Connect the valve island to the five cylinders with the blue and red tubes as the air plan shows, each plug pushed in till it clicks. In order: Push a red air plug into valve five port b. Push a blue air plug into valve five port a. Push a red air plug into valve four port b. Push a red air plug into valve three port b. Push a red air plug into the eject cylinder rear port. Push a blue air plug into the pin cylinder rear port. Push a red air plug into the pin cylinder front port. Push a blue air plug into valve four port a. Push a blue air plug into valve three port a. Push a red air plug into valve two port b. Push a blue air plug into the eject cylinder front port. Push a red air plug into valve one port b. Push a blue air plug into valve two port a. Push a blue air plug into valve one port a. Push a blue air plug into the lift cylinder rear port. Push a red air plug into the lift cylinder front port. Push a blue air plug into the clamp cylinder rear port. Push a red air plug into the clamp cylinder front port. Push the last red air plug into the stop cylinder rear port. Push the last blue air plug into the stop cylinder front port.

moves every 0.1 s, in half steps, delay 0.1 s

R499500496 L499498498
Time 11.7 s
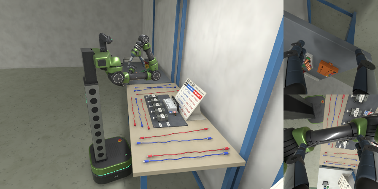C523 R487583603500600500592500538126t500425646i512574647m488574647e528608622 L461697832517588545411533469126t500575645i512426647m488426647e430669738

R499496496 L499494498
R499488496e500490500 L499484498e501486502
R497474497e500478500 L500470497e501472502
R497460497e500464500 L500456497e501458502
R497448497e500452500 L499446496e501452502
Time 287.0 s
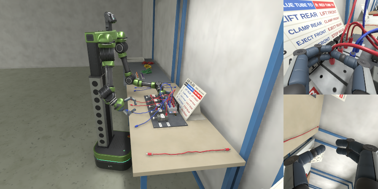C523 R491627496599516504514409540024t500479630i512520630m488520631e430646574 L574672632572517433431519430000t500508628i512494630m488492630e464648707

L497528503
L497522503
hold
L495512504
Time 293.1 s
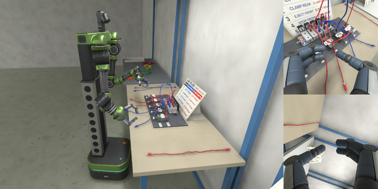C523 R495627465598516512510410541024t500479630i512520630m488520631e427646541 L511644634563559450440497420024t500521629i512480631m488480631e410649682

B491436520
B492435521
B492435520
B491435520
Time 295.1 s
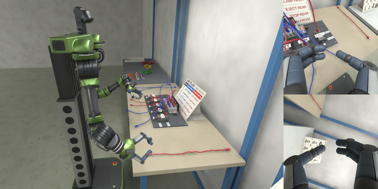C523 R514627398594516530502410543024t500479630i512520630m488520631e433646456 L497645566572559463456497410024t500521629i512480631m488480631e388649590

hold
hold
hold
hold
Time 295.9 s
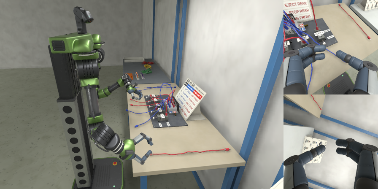C523 R514627397594516530502409542024t500479630i512520630m488520631e433646456 L498646565570562466460494408024t500521629i512480631m488480631e388649591

L505526478496470532500
L502526477496470532500
L500528476496470532500
L499528477498470531500
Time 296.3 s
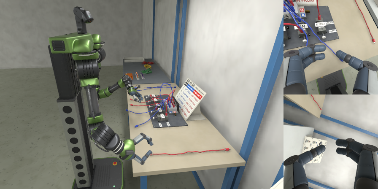C523 R514627397594516530502409542024t500479630i512520630m488520631e433646456 L499651561562575477479487403024t500521629i512480631m488480631e390650593

L498528476499470533500
L495526473498470531500
L494526471498470531500
L494528471498470531500
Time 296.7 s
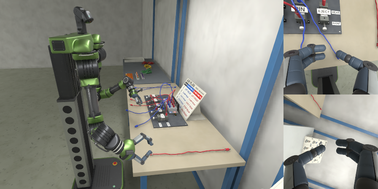C523 R514627397594516530502409542024t500479630i512520630m488520631e433646456 L498657556549586487501484401024t500521629i512480631m488480631e394650595

L494528471498468531500
L492530470498468531500
L492530470498468531500
L492532470498470531500
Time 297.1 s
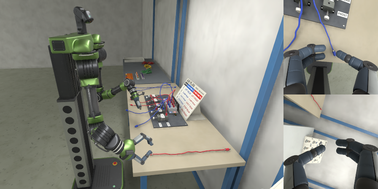C523 R514627397594516530502409542024t500479630i512520630m488520631e433646456 L497663551533594494524485404024t500521629i512480631m488480631e400651595

L492536470498470531500
L494540471498470531500
L493544474499468533500
L495548478499468530500
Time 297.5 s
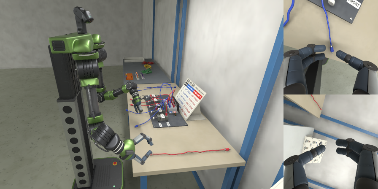C523 R514627397594516530502409542024t500479630i512520630m488520631e433646456 L496670545514599497544491411024t500521629i512480631m488480631e406651593

L497548484501472528500
L498544489500476524500
L498536494499480520500
L497526497499486514500
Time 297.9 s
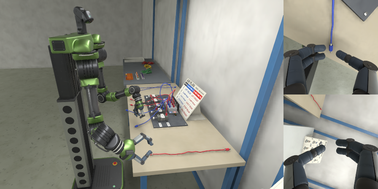C523 R514627397594516530502409542024t500479630i512520630m488520631e433646456 L495678542497600499559501420024t500521629i512480631m488480631e411651591

L498514501
L498506501500496503500
hold
hold
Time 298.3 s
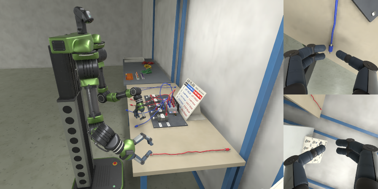C523 R514627397594516530502409542024t500479630i512520630m488520631e433646456 L495681542492600498563503423024t500521629i512480631m488480631e413651590

hold
L497522503t500499500i500501500m500501500
L497546503500502500500t500497499i500503499m500503499
L497564503t500499500i500501500m500501500
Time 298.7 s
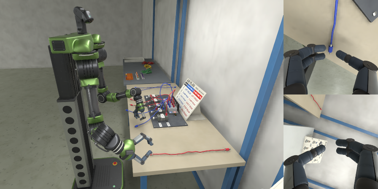C523 R514627397594516530502409542024t500479630i512520630m488520631e433646456 L495683542492600498564503423023t500521629i512481631m488480631e412651590

L498564501t500497499i500503499m500503499
L498558501t500498500i500502500m500502500
L498550501t500498499m500502499
L498534501t500498501i500502501m500503501
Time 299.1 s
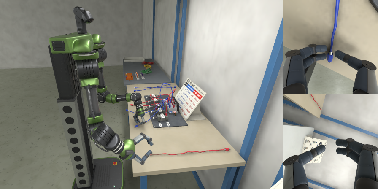C523 R514627397594516530502409542024t500479630i512520630m488520631e433646456 L495694542492600498563504422017t500518629i512484630m488483630e410651591

L498520501t500496501i500504501m500504501
Li500505500m500504500
Lt500496501i500505500m500505500
Lt500496501i500505500m500505500
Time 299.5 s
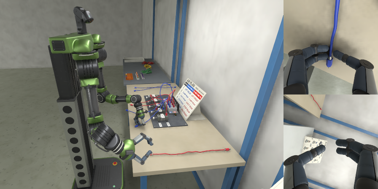C523 R514627397594516530502409542024t500479630i512520630m488520631e433646456 L495698542493600498563503422009t500514629i512488631m488487631e410651592

Lt500496501i500505500m500505500
Lt500496501i500505500m500505500
Lt500495500i500506499m500500499
Lt500500499i500506499
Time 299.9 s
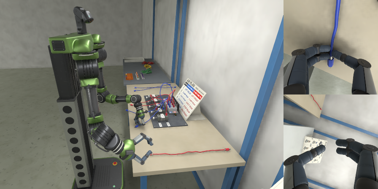C523 R514627397594516530502409542024t500479630i512520630m488520631e433646456 L495697542493600498563503422002t500511630i512491632m488491632e410651592

L495502504t500499499i500502499m500502499
L495492504t500496497i500503497m500505498
L497478503t500493496i500505496m500507497
L498456501t500492496
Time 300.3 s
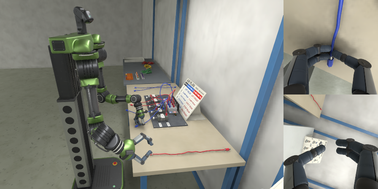C523 R514627397594516530502409542024t500479630i512520630m488520631e433646456 L495697542492600498563503422002t500511630i512492631m488491631e410651592

L497442500t500495498i500504498m500504498
L497454500t500496498
L498476501
hold
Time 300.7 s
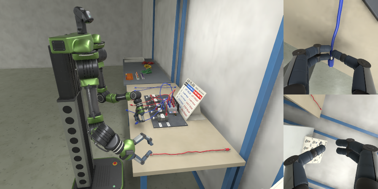C523 R514627397594516530502409542024t500479630i512520630m488520631e433646456 L495689542493600498563503422001t500510629i512492631m488491631e411651591

hold
L498498501
L498496501500502497500t500495497
L498484501502504490500t500493496i500506496m500506497
L498468504504508480500t500492496
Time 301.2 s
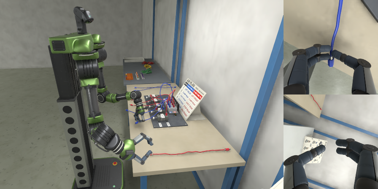C523 R514627397594516530502409542024t500479630i512520630m488520631e433646456 L495688542493600498563503422001t500510629i512492631m488491631e411651591

L501454507508512472500
L502446511510516465500
L506442516510516462500i500507496
L509444519510516460500t500492495
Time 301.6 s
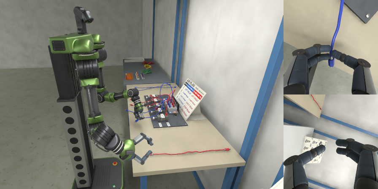C523 R514627397594516530502409542024t500479630i512520630m488520631e433646456 L496682543508600502557497418000t500510629i512492631m488492631e407651593

L512444524510516460500
L515448527509518461500m500507497
L518450530510518462500t500492495m500507496
L519452534509518461500i500508496
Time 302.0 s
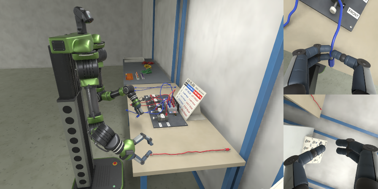C523 R514627397594516530502409542024t500479630i512520630m488520631e433646456 L499672546532594506547489412000t500509629i512492631m488492631e401651596

L520454536509518461500t500491494
L521458537509520461500m500507496
L524462537509520461500i500507495
L525464539509520461500t500491494i500507495
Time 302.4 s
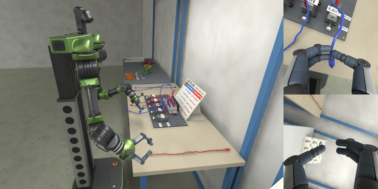C523 R514627397594516530502409542024t500479630i512520630m488520631e433646456 L503663552554584506533485407000t500509629i512493631m488492631e394650599

L529468536509518461500i500508495m500508495
L527472535509518461500t500490494
L530478532509518461500
L532484528510516460500
